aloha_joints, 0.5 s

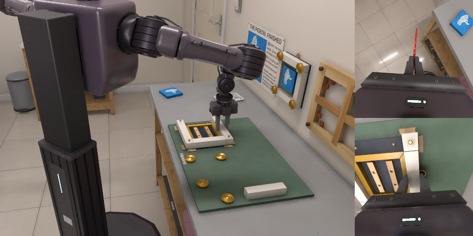R joints 65 58 -88 93 -70 -14 77, 449 -309 47, 0 -1 -100, 71 -71 0, 29. L joints -29 97 16 126 -58 -21 135, 440 362 197, 41 8 -91, 18 -98 0, 3. Torso joints 762. Base. Camera -651 -784 725, 74 48 -47, 55 -84 1
[-0.511, 1.700, 0.282, 2.201, -1.014, -0.369, 2.361, 0.03, 1.130, 1.013, -1.545, 1.618, -1.225, -0.251, 1.346, 0.26, 0.762, 0.000, 0.000, 0.000]

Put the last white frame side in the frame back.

[-0.509, 1.698, 0.281, 2.202, -1.015, -0.370, 2.360, 0.00, 1.148, 1.038, -1.534, 1.652, -1.255, -0.241, 1.340, 0.42, 0.762, 0.000, 0.000, 0.000]
